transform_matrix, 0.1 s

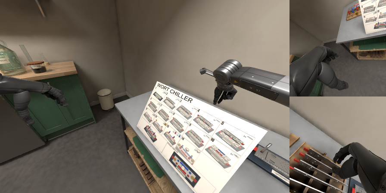R 668 -405 160, -1 1 -100, 56 -83 -1, 14, tips 15 33 125, 24 62 125, 7 61 125, -10 41 66, -22 40 59. L 460 334 260, 0 0 -100, -94 34 0, 84, tips 15 3 124, 21 -96 126, 4 -96 125, -13 -97 122, -28 -96 106. Base. Head 1 18. Camera 209 1 476, 85 1 -53, 1 -100 0
right matrix: 0.830 0.558 -0.010 0.668 0.558 -0.830 0.005 -0.405 -0.005 -0.010 -1.000 0.160; gripper: 0.014; thumb: 0.015 0.033 0.125; index: 0.024 0.062 0.125; middle: 0.007 0.061 0.125; ring: -0.010 0.041 0.066; little: -0.022 0.040 0.059
left matrix: -0.343 -0.939 0.005 0.460 -0.939 0.343 -0.001 0.334 -0.001 -0.005 -1.000 0.260; gripper: 0.084; thumb: 0.015 0.003 0.124; index: 0.021 -0.096 0.126; middle: 0.004 -0.096 0.125; ring: -0.013 -0.097 0.122; little: -0.028 -0.096 0.106
base: 0.000 0.000 0.000
head: 0.011 0.320

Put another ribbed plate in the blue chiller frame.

right matrix: 0.830 0.558 0.001 0.705 0.558 -0.830 0.001 -0.416 0.002 0.000 -1.000 0.136; ring: -0.010 0.041 0.065; little: -0.021 0.039 0.059
left matrix: -0.343 -0.939 0.005 0.461 -0.939 0.343 -0.002 0.334 0.000 -0.005 -1.000 0.260; little: -0.028 -0.098 0.106
